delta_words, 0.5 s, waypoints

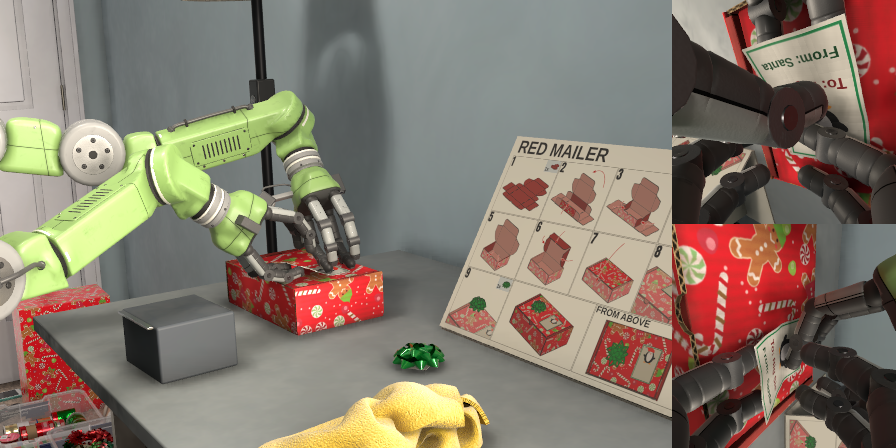R -74 308 1352, 69 57 43, 49 -82 30, 25, tips 18 -22 146, 18 19 146, -18 19 146, -18 -20 146. L -9 318 1367, 31 81 -50, -20 57 80, 15, tips 19 13 145, 18 -18 147, -18 -17 147, -18 19 147. Base. Camera 1169, -1 19 98, 100 5 0

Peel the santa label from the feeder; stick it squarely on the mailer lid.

R left 2 up 1 near 1 ccw 7 close 25t500515495i500481492m500482493r500520493 L left 2 down 13 near 1 tipaway 0 open 28t499528505m500500500r500503501 B500500500
